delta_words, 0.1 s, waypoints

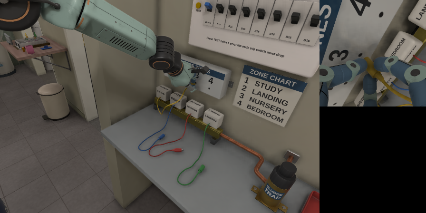R 134 346 668, 49 67 55, -51 74 -45, 12, tips 0 -17 147, 13 3 147, -12 3 145. Camera 584, 2 56 83, 100 -3 0

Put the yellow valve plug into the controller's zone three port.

R right 2 away 4 tipaway 0 close 12t500500500i486498494m513499494
